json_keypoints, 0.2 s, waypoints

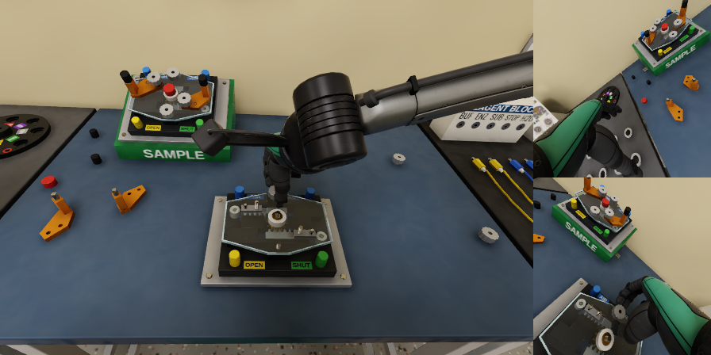R 454 -135 72, 2 -1 -100, 99 -16 2, 29, tips 14 24 124, 24 70 126, 6 68 125, -10 40 60, -21 40 54. L 496 346 154, 0 0 -100, -99 17 0, 96, tips 15 12 123, 21 -106 124, 4 -106 125, -13 -107 122, -28 -104 102. Base. Head -16 32. Camera 176 -24 379, 69 -23 -69, -26 -96 6
{"right": {"points": [451.3, -133.6, 191.6, 429.6, -130.9, 71.1, 478.3, -138.9, 72.3], "thumb": [14.0, 24.4, 123.9], "index": [24.2, 69.5, 125.6], "middle": [6.3, 68.2, 125.0], "ring": [-9.8, 40.4, 59.7], "little": [-21.5, 39.7, 54.3]}, "left": {"points": [496.1, 346.1, 273.9, 439.2, 355.6, 153.8, 553.5, 336.2, 154.0], "thumb": [15.0, 12.1, 123.0], "index": [21.1, -105.7, 124.2], "middle": [3.9, -106.4, 125.5], "ring": [-12.5, -106.9, 121.5], "little": [-28.1, -104.4, 102.2]}, "base": [0.0, 0.0, 0.000], "head": [-0.273, 0.558]}

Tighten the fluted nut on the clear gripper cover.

{"right": {"points": [450.7, -137.6, 191.3, 430.0, -144.3, 70.7, 477.4, -128.7, 72.0], "thumb": [14.0, 24.1, 123.3], "index": [24.2, 69.9, 125.6], "ring": [-9.8, 38.4, 62.7], "little": [-21.1, 38.8, 55.6]}, "left": {"points": [496.2, 345.9, 273.7, 439.2, 355.6, 153.7, 553.6, 336.2, 153.8], "thumb": [15.0, 12.0, 123.1], "middle": [3.9, -106.3, 125.5]}, "base": [-0.1, 0.0, 0.000], "head": [-0.275, 0.556]}
